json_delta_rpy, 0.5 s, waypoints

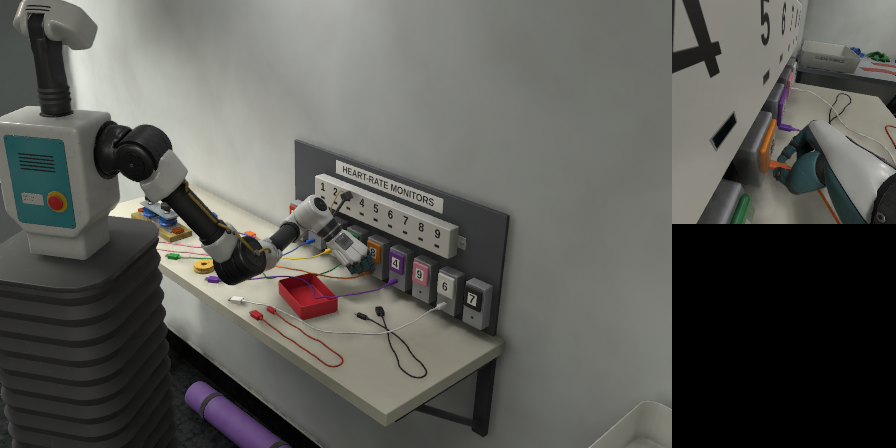R 398 -607 918, 39 -33 -86, -65 -76 0, 0, tips 14 36 124, 16 56 126, 6 45 63, -10 43 55, -22 42 51. Base. Camera -1327 -927 1829, 89 21 -41, 24 -97 1

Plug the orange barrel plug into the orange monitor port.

{"arm": {"position": {"x": -0.1, "y": 0.0, "z": -0.5}, "rotation": {"roll": 0.4, "pitch": 0.4, "yaw": 1.6}, "thumb": {"thumb_x": 1.6, "thumb_y": 8.3, "thumb_z": -2.8}, "index": {"index_x": 1.5, "index_y": -9.0, "index_z": -3.5}, "middle": {"middle_x": 0.0, "middle_y": 0.0, "middle_z": -0.1}, "ring": {"ring_x": -0.3, "ring_y": -0.6, "ring_z": 0.7}, "little": {"little_x": 0.6, "little_y": 0.0, "little_z": 0.3}}, "base": {"forward": -0.2, "left": -0.2, "turn_left": 0.0}}
